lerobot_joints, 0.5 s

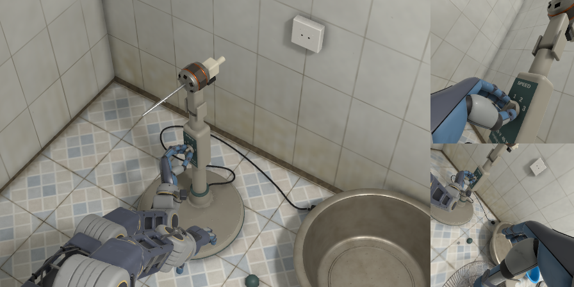R joints -24 13 -12 130 -70 6 82, 637 -43 512, 0 0 -100, 100 0 0, 81, tips 13 -10 103, 18 89 104, 3 90 105, -11 90 102. L joints 5 97 4 45 20 -68 56, 980 224 325, 98 -18 0, -16 -91 -37, 13, tips 14 -28 103, 18 -52 105, 4 -54 105, -10 -50 102. Torso joints 45. Camera -4 -548 1950, 51 35 -79, 55 -83 -1
{"right_j1.pos": -23.9, "right_j2.pos": 12.5, "right_j3.pos": -11.5, "right_j4.pos": 129.5, "right_j5.pos": -70.1, "right_j6.pos": 6.0, "right_j7.pos": 81.7, "right_grip.pos": 100, "right_thumb_x.pos": 12.5, "right_thumb_y.pos": -10.3, "right_thumb_z.pos": 103.3, "right_index_x.pos": 17.8, "right_index_y.pos": 89.0, "right_index_z.pos": 104.3, "right_middle_x.pos": 3.3, "right_middle_y.pos": 89.6, "right_middle_z.pos": 105.3, "right_ring_x.pos": -10.6, "right_ring_y.pos": 89.9, "right_ring_z.pos": 102.2, "left_j1.pos": 4.6, "left_j2.pos": 97.2, "left_j3.pos": 4.1, "left_j4.pos": 44.8, "left_j5.pos": 19.6, "left_j6.pos": -68.3, "left_j7.pos": 56.0, "left_grip.pos": 16, "left_thumb_x.pos": 13.9, "left_thumb_y.pos": -27.9, "left_thumb_z.pos": 103.3, "left_index_x.pos": 18.1, "left_index_y.pos": -52.5, "left_index_z.pos": 104.6, "left_middle_x.pos": 3.6, "left_middle_y.pos": -53.7, "left_middle_z.pos": 105.2, "left_ring_x.pos": -10.4, "left_ring_y.pos": -49.5, "left_ring_z.pos": 102.3, "t1.pos": 44.9}

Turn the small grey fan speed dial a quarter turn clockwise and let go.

{"right_j1.pos": -23.9, "right_j2.pos": 12.5, "right_j3.pos": -11.5, "right_j4.pos": 129.5, "right_j5.pos": -70.1, "right_j6.pos": 6.0, "right_j7.pos": 81.7, "right_grip.pos": 100, "right_thumb_x.pos": 12.5, "right_thumb_y.pos": -10.3, "right_thumb_z.pos": 103.3, "right_index_x.pos": 17.8, "right_index_y.pos": 89.0, "right_index_z.pos": 104.3, "right_middle_x.pos": 3.3, "right_middle_y.pos": 89.6, "right_middle_z.pos": 105.3, "right_ring_x.pos": -10.6, "right_ring_y.pos": 89.9, "right_ring_z.pos": 102.2, "left_j1.pos": 4.2, "left_j2.pos": 101.4, "left_j3.pos": 0.3, "left_j4.pos": 38.0, "left_j5.pos": 17.9, "left_j6.pos": -70.2, "left_j7.pos": 50.5, "left_grip.pos": 0, "left_thumb_x.pos": 15.6, "left_thumb_y.pos": -47.2, "left_thumb_z.pos": 95.2, "left_index_x.pos": 17.1, "left_index_y.pos": -41.6, "left_index_z.pos": 100.7, "left_middle_x.pos": 3.9, "left_middle_y.pos": -46.7, "left_middle_z.pos": 102.7, "left_ring_x.pos": -10.4, "left_ring_y.pos": -48.9, "left_ring_z.pos": 102.2, "t1.pos": 44.9}
